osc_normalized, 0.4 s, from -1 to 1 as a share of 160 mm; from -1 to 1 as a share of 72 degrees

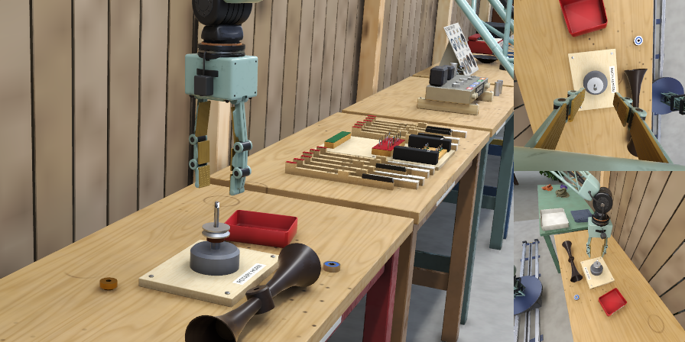R 818 -380 1067, -4 2 -100, -97 25 4, 74. Camera 145 1085 1514, 36 -90 -26, -92 -39 5

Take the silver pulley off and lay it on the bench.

[0.036, -0.055, -0.388, -0.001, -0.015, -0.009, 0.16]
